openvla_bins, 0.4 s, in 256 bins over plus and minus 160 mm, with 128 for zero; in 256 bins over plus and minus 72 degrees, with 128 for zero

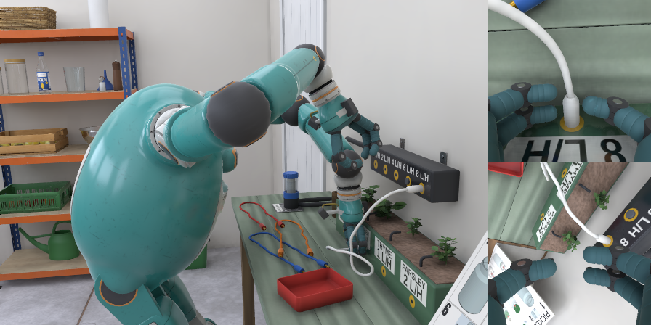R 246 -1 933, 53 84 11, 67 -50 55, 25, tips 0 -21 130, 12 20 130, -12 21 130. L 282 232 1188, 12 97 19, -1 -19 98, 23, tips 0 21 130, 12 -19 130, -12 -19 130. Base. Camera 497, -3 -98 -20

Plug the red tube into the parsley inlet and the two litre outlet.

128 128 128 128 128 128 50 128 128 128 128 128 128 128 128 128 115 97 121 128 128 128 51 128 127 128 128 130 129 128 129 129 128 128 128
